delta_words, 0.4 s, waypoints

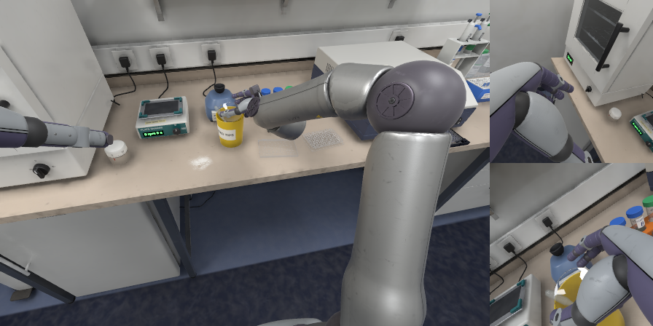R -45 403 642, -84 41 36, 39 1 92, 78, tips 16 8 137, 27 103 138, 6 102 138, -11 28 70. L -210 156 176, 2 68 73, 99 -9 6, 106, tips 17 12 136, 28 -115 137, 6 -116 138, -18 -116 134. Camera 546, 0 72 70, 100 0 0

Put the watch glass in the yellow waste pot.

R right 11 up 10 near 5 open 28t501482499i501511499m500511500r500502515 L right 0
